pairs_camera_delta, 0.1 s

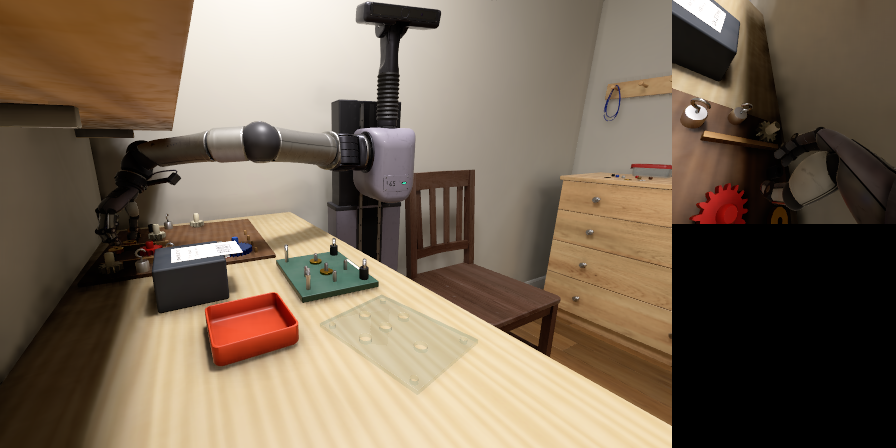R -473 31 693, 1 97 26, -28 25 -93, 30, tips 13 18 104, 20 60 105, 5 61 105, -8 34 55. Base. Camera 1043, 0 -97 -25

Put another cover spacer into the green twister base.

position x=-27 y=+4 z=-14 rotation rx=-0.3 ry=+0.0 rz=+0.4 grip=+1 thumb thumb_x=+0 thumb_y=+0 thumb_z=+0 index index_x=+0 index_y=-1 index_z=+0 middle middle_x=+0 middle_y=+0 middle_z=+0 ring ring_x=+0 ring_y=+0 ring_z=-1
